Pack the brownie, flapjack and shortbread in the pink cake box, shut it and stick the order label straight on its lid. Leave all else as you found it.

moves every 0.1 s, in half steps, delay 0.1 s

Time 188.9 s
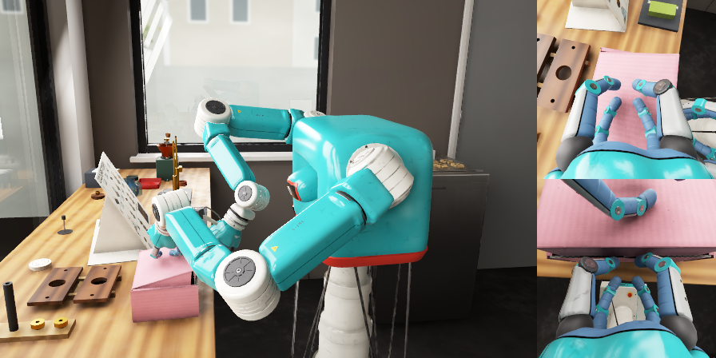C514 R462623510446584490545538581029t500478623i524500624m500520623r480500623e460536565 L435613512475571566547449572026t500519623i520500623m500480623r477500624e492591422

R523486502i497500499 L509522503r497500501
R513480504499498501500i497500499 L507522501r498500501
R498470520496488510500 L506520500r498500501
R482460536493474519500t500499500i500500499m500501500r499500500e497458541 L503518500r498500501
R471458544493462519500i501500500 L501512501
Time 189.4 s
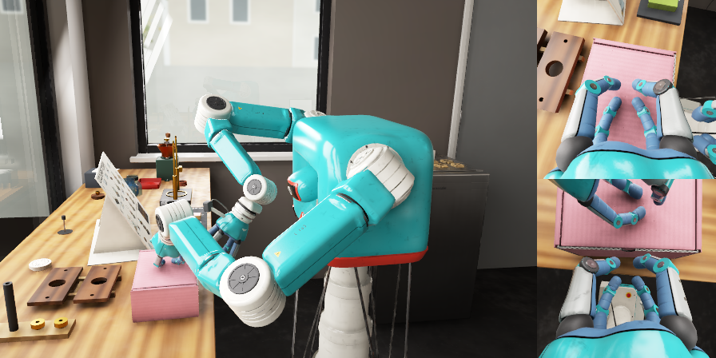C514 R464618513443581485537542583028t500479623i521500623m500520623r480500623e460533567 L436619513475570566547449572026t500519623i520500623m500481623r479500623e494594422

R466460545495456514500t500498500i502500500m500503500r497500500 L501502499
R463468545496452510500 L501488487r497500501
R461472540497450506500t500497500i503500500m500504500r497500500 L502468472500500500500
R463476536499450501500e517478624 L503440448506502500500r499500500
R463476536499450501500t500497500i503500500m500503500r497500500e524492631 L507424432514508497500r502500499
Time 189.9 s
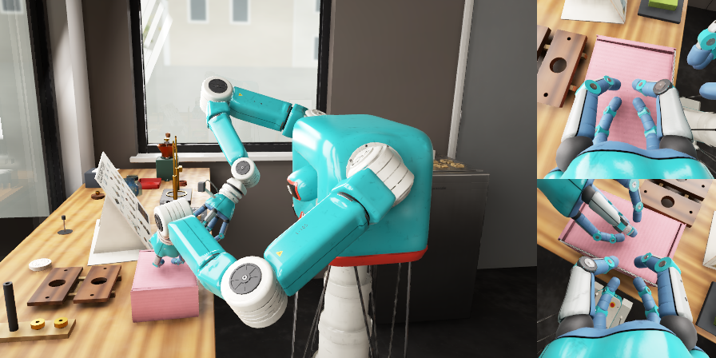C514 R454609525450573454492549587035t500476624i524500623m500524623r476500623e460521599 L437613507475570567547448571026t500519623i520500623m500481623r477500624e496591417

R460480536499450501500e531502621 L510432432535514487500r503500499
R457484533500450503500i502500500r498500500e532498594 L510444440556518479500
R454488528501450501500m500501500e528488557 L509450442569512474500e549550492
R451488522500450500500e519476521 L506448442573504473500
R457490516499458499500e508472491 L500450439571494469500
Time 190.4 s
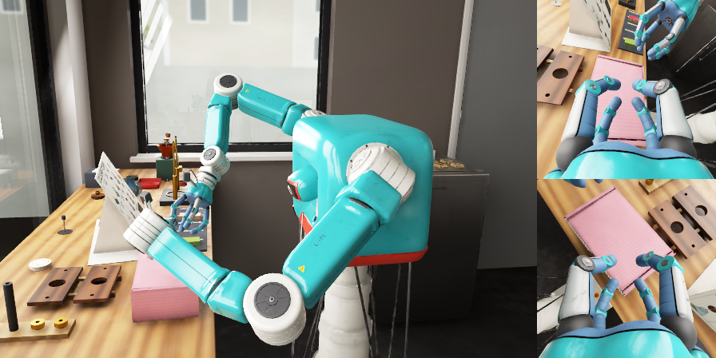C514 R442605533474572435453549574039t500474624i526500623m500526623r474500623e468518619 L439597490493531595540414531026t500519623i520500623m500480623r480500623e507598410

R468494511500468500500 L494448434569486466500
R483496503500482500500 L490450427564476465500
R496496502500492500500 L486454423556466465500
L478462418539450477500
L471468414521434490500
